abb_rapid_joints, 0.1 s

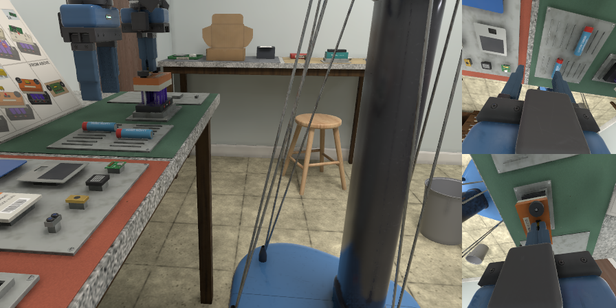R joints -33 10 85 0 -96 -58, 432 9 915, -1 0 -100, 100 1 -1, 4. L joints 9 -1 97 0 -96 -9, 423 273 906, 0 0 -100, 1 -100 0, 58. Torso joints 832. Base. Camera 156 806 1001, 10 -93 -35, -99 -11 0
T_ROB_R: MoveAbsJ [-32.6,10.1,85.2,0.0,-95.7,-58.3], vmax, fine, tool0;
T_ROB_R: g_MoveTo 4.1;
T_ROB_L: MoveAbsJ [9.5,-1.3,97.3,0.0,-96.2,-8.7], vmax, fine, tool0;
T_ROB_L: g_MoveTo 58.2;
Set_torso [832.3];
Set_base [0.0,0.0,0.0];

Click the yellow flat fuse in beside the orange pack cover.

T_ROB_R: MoveAbsJ [-32.5,10.3,83.6,0.0,-94.3,-58.3], vmax, fine, tool0;
T_ROB_R: g_MoveTo 0.0;
T_ROB_L: MoveAbsJ [9.5,-1.1,97.0,0.0,-96.1,-8.7], vmax, fine, tool0;
